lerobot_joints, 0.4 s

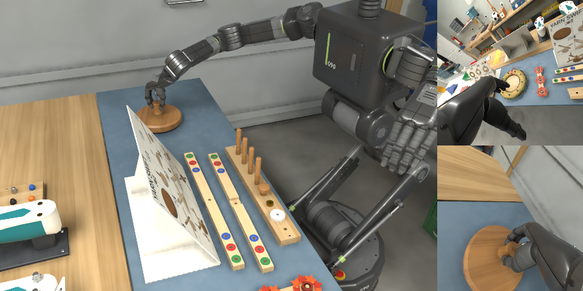R joints 59 54 -59 86 33 -89 89, 547 -446 75, 0 0 -100, 46 -89 0, 23, tips 15 27 125, 24 64 125, 6 66 126, -10 41 57, -22 42 52. L joints 103 92 -59 115 83 -97 37, 363 464 384, 0 0 -100, -96 -29 0, 96, tips 15 12 123, 21 -106 124, 4 -106 125, -13 -107 122, -28 -104 102. Torso joints 261. Base. Camera 989 866 852, -39 -72 -58, -88 47 0
{"right_j1.pos": 58.6, "right_j2.pos": 53.7, "right_j3.pos": -58.6, "right_j4.pos": 85.5, "right_j5.pos": 32.8, "right_j6.pos": -89.3, "right_j7.pos": 89.3, "right_grip.pos": 24, "right_thumb_x.pos": 15.4, "right_thumb_y.pos": 27.4, "right_thumb_z.pos": 124.7, "right_index_x.pos": 23.9, "right_index_y.pos": 64.4, "right_index_z.pos": 125.5, "right_middle_x.pos": 6.0, "right_middle_y.pos": 66.1, "right_middle_z.pos": 125.6, "right_ring_x.pos": -10.3, "right_ring_y.pos": 41.5, "right_ring_z.pos": 56.8, "right_little_x.pos": -21.8, "right_little_y.pos": 41.5, "right_little_z.pos": 51.6, "left_j1.pos": 102.6, "left_j2.pos": 91.7, "left_j3.pos": -59.3, "left_j4.pos": 115.3, "left_j5.pos": 82.8, "left_j6.pos": -96.8, "left_j7.pos": 37.0, "left_grip.pos": 100, "left_thumb_x.pos": 15.1, "left_thumb_y.pos": 12.0, "left_thumb_z.pos": 123.1, "left_index_x.pos": 21.1, "left_index_y.pos": -105.7, "left_index_z.pos": 124.2, "left_middle_x.pos": 4.0, "left_middle_y.pos": -106.2, "left_middle_z.pos": 125.3, "left_ring_x.pos": -12.5, "left_ring_y.pos": -106.9, "left_ring_z.pos": 121.6, "left_little_x.pos": -28.1, "left_little_y.pos": -104.4, "left_little_z.pos": 102.2, "t1.pos": 260.8, "forward.pos": 0.0, "left.pos": 0.0, "turn_left.pos": 0.0}

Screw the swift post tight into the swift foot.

{"right_j1.pos": 55.5, "right_j2.pos": 65.8, "right_j3.pos": -59.2, "right_j4.pos": 89.3, "right_j5.pos": 50.1, "right_j6.pos": -56.6, "right_j7.pos": 44.8, "right_grip.pos": 33, "right_thumb_x.pos": 15.3, "right_thumb_y.pos": 22.5, "right_thumb_z.pos": 124.6, "right_index_x.pos": 23.8, "right_index_y.pos": 69.3, "right_index_z.pos": 125.4, "right_middle_x.pos": 6.0, "right_middle_y.pos": 70.6, "right_middle_z.pos": 125.7, "right_ring_x.pos": -10.5, "right_ring_y.pos": 41.7, "right_ring_z.pos": 56.7, "right_little_x.pos": -21.4, "right_little_y.pos": 41.5, "right_little_z.pos": 51.4, "left_j1.pos": 102.5, "left_j2.pos": 91.7, "left_j3.pos": -59.3, "left_j4.pos": 115.2, "left_j5.pos": 82.8, "left_j6.pos": -96.7, "left_j7.pos": 37.0, "left_grip.pos": 100, "left_thumb_x.pos": 15.1, "left_thumb_y.pos": 12.0, "left_thumb_z.pos": 123.1, "left_index_x.pos": 21.1, "left_index_y.pos": -105.7, "left_index_z.pos": 124.2, "left_middle_x.pos": 4.0, "left_middle_y.pos": -106.2, "left_middle_z.pos": 125.3, "left_ring_x.pos": -12.5, "left_ring_y.pos": -106.9, "left_ring_z.pos": 121.6, "left_little_x.pos": -28.1, "left_little_y.pos": -104.4, "left_little_z.pos": 102.2, "t1.pos": 261.0, "forward.pos": 0.1, "left.pos": -0.1, "turn_left.pos": 0.0}
